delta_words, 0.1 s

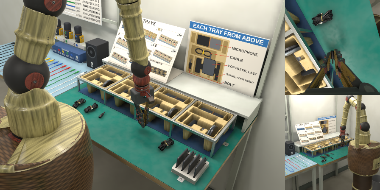R 36 771 1027, 8 100 5, -87 9 -48, 11. Base. Camera 825, 2 52 85, 100 -4 0

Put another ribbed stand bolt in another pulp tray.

R left 1 up 56 away 7 tipnear 1 cw 8 tipleft 1 close 11 B500500500
